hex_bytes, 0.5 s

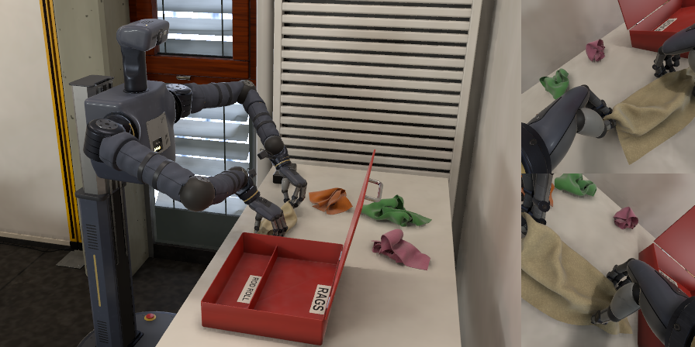R 40 925 1759, 4 100 3, 96 -3 -29, 60, tips 16 -4 125, 21 72 126, 4 71 126, -12 64 121, -28 66 109. L 109 901 1919, -10 97 -24, -83 5 55, 0, tips 15 -37 124, 21 -51 126, 2 -47 125, -12 -46 122, -27 -49 109. Base. Camera 1747, 0 38 93, 100 0 0

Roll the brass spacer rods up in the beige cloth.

80D80179B8008008008388088148038007F07FB80080080080080080080080080082E80A7CC800800800FFF800800800800800800800800800800800800800800800800800800
